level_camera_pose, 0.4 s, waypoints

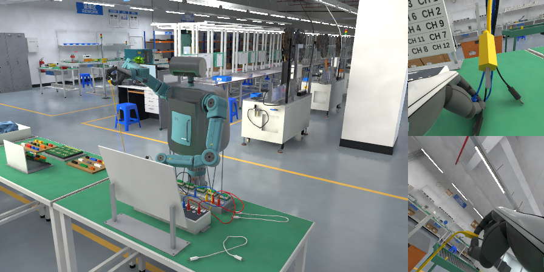R -496 210 1688, -63 57 -53, -44 -82 -37, 0, tips 16 35 106, 19 56 109, 7 45 63. L -366 813 1646, -49 86 13, 27 0 96, 0, tips 19 -38 123, 16 -54 124, 6 -44 66. Base. Camera 832, 0 28 96, 100 -1 0
R376552672437557447456418463000t500500500i500500500m500500500 L409703661451586513527500596000t500500500i500500500m500500500 B500500500

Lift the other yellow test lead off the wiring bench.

R376540672437557447456418463000t504518489i504484488m500500501 L409704661452587513527500596000t496499500i500503499
